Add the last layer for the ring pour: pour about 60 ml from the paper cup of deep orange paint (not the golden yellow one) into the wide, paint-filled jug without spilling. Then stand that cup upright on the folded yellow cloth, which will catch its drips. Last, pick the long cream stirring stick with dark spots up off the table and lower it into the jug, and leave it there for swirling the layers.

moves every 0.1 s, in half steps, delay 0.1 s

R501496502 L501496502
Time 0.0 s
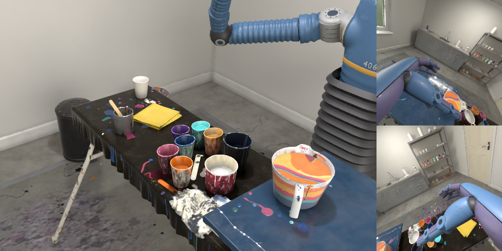C533 R524573589505546411400507498116t515473639i523611642m506611642r489611637e549651702 L652580441410540520519495598116t515527639i523389642m506389642r489389637e766665451

R497510488501498502500
R491530466506494506500
R484548444508488509500t500501500i500499500m500499500r500499500
R479558431509486511500i500499500 L503498501
R477564425509486511500t500502501i500499500
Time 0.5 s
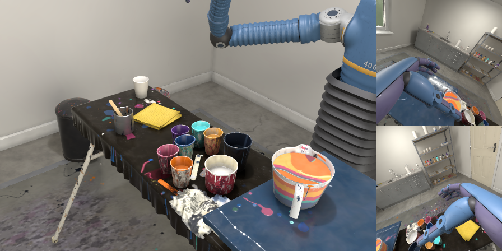C533 R521582578509551414400502491116t515474639i523610642m506610642r489611637e548655698 L652580440410540520519495598116t515527639i523389642m506389642r489389637e766665451

R478566422510486513500t500503501i500496500m500492500r500494500e499532456
R478566422510486513500t500503501m500496500r500496500e500534453
R478566422510486513500i500498500m500498500r500498500e500530451
R476564423510486513500t500499500i500501500m500503500r500502500e500526451
R476566423510484513500t500502501i500498500m500499500r500498500
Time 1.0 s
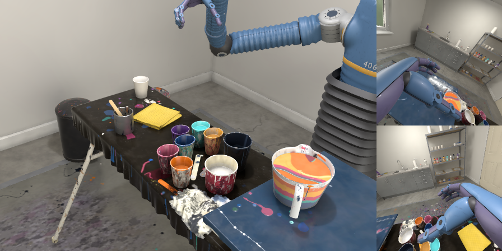C533 R515601558513560421403492478115t515477640i523607642m506606642r490607637e548662687 L653580440410540520519495598116t515527639i523389642m506389642r489389637e766665451

R478568422512484512500t500499500i500501500m500501500r500501500 L499496503
R477566425512486512500t500501500i500499500m500499500r500499500
R479564424510486513500t500499500i500501500m500501500r500501500
R479566424509486511500t500501500i500499500m500499500r500499500 L502496503
R478566422509486511500t499500500m500499500r500501500e505520439
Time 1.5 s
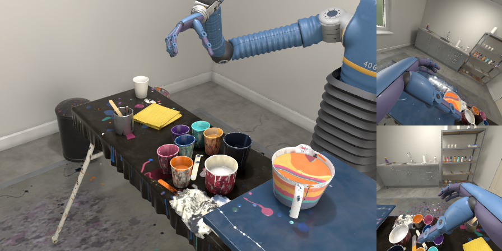C533 R509620537517569430408486463115t515477640i523606642m506606642r490607637e548666675 L652580440410540520519495598116t515527639i523389642m506389642r489389637e766665451

R476566423510486513500t500501501i500499500r500499500e505518436
R476566423510486513500
R477566425510486513500i500499500m500499500
R477566425509488511500
R478568426507488512500t500501500
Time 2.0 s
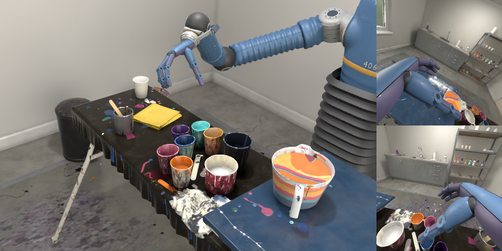C533 R503639517518578440416481450112t515478641i523605642m506605642r490606637e549668659 L652580440410540520519495598116t515527639i523389642m506389642r489389637e766665450

R478570426506490510500i500499500m500499500r500499500
R479570428507490507500e514512431
R477572432504494507500t500502501r500498500e516516431
R477574436503498505500t500501500r500499500e519518439
R482566448t500503501i500499500r500498500
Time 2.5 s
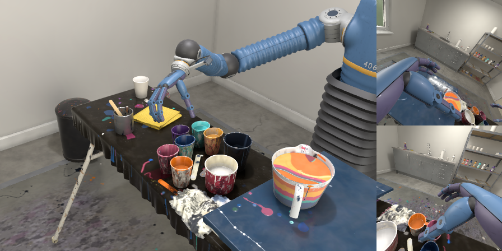C533 R497659498518582445421478442109t515480641i523604642m506604642r490604637e553671644 L652580440410540520519495598116t515527639i523389642m506389642r489389637e766665450

R488550461t500506502i500496501m500498500
R494530478498500501500t500499500i500498500
R496510493t500498499
hold
hold
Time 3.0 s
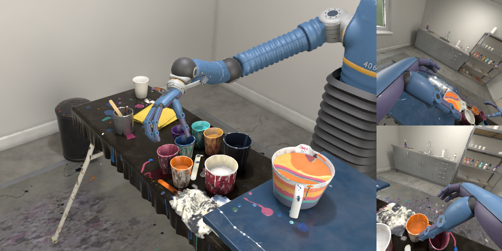C533 R495667492517582445422478442106t515481641i523602642m506602642r490603637e554672639 L653580440410540520519495598116t515527639i523389642m506389642r489389637e766664450

hold
hold
R501496502
R500494504
R501492506
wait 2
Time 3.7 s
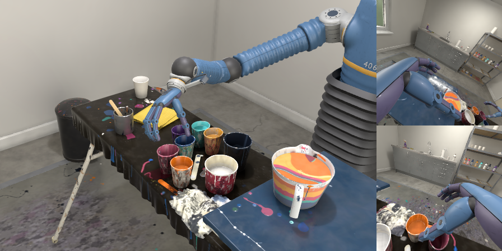C533 R495666492517582445421478442107t515480641i523602642m506602642r490603637e554672639 L652580440410540520519495598116t515527639i523389642m506389642r489389637e766665450

hold
R505514497t500501500r500499500
R513536490t500502500i500499500m500498500r500498500
R520560483t500505501i500497500m500499500
R524572478t500501500i500499500m500499500e522540482
R524570478m500499500e523540481
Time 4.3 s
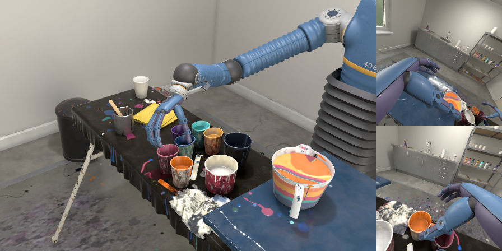C533 R498675489517582445421478442102t515484642i523600642m506601642r490602637e557678638 L652580440410540520519495598116t515527639i523389642m506389642r489389637e766665450

R521562480e520534483
R517554485e518528487
R516552488
R514546489
R511538491
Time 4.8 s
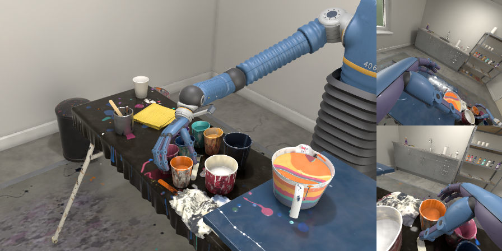C533 R503692484517582445421478442103t515483641i523601642m506600642r490601637e561685636 L652580440410540520519495598116t515527639i523389642m506389642r489389637e766664450

R507522496
hold
hold
Rt500502500i500498500m500498500r500498500
Rt500505500i500495500m500495500r500495500
Rt500505502m500495500r500495500
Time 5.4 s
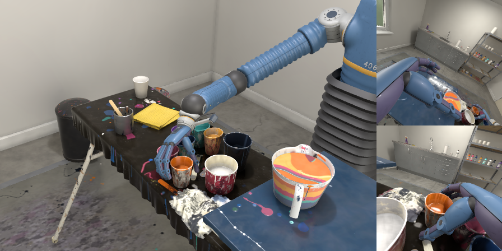C533 R504696483517582445421478442101t515484641i523600642m506599642r490600637e562686636 L653580440410540520519495598116t515527639i523389642m506389642r489389637e766664450

Rt500504502i500495500m500495500r500495500
Rt500504500i500495500m500495500r500495500
Rt500505499i500495500m500495500r500495500
Ri500495500m500495500r500495500
Rt500501499i500495500m500495500r500495500
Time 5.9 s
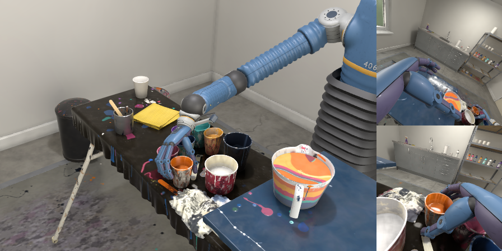C533 R504696483517582445421478442084t515492642i523591642m506591642r490592637e562686636 L653580440410540520519495598116t515527639i523389642m506389642r489389637e766665450

Rt500501500i500495500m500495500r500495500
Ri500495500m500495500r500495500
Rt500505499i500495500m500495500r500495500
Rt500498499i500495500m500495500r500495500
Ri501500500m500495500r500495500
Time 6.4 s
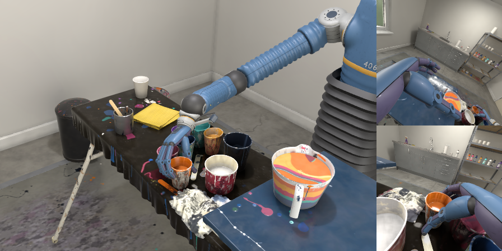C533 R504696483517582445421478442076t515493642i523584642m506583642r490584637e562686636 L652580440410540520519495598116t515527639i523389642m506389642r489389637e766664450

Rt500502501i500499500m500500499r500495500
Rt500509503i500498500m500501500
Rt500514504i499495500m500500499
Rt500510502i499494499m500498499
Rt500506501m500496499
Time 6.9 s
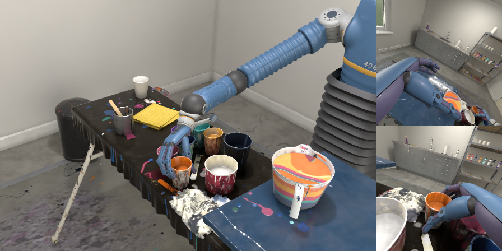C533 R504696483517582445421478442071t515497644i523583642m506583642r490578637e562686636 L653580440410540520519495598116t515527639i523389642m506389642r489389637e766665450

Ri500493499
hold
Rt500505501m500497500
hold
R502486503
R502468503
R499444503
R499424503e492472484
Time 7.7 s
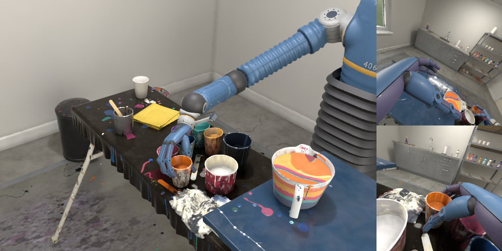C533 R504692483517582445421478442071t515497643i523583642m506582642r490578637e561684636 L652580440410540520519495598116t515527639i523389642m506389642r489389637e766664450

R499412503e490468480
R502410503
R500420504
R499432503
R501454502
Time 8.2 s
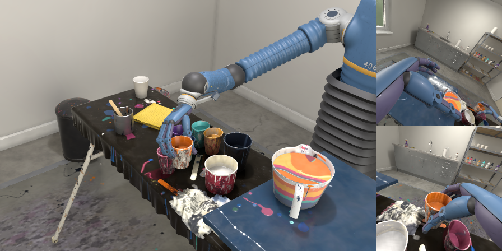C533 R504672483517582445421478442071t515497643i523583642m506582642r490578637e557675634 L652580440410540520519495598116t515527639i523389642m506389642r489389637e766664450

R501476502
hold
hold
R515474498t501504501
R530450491
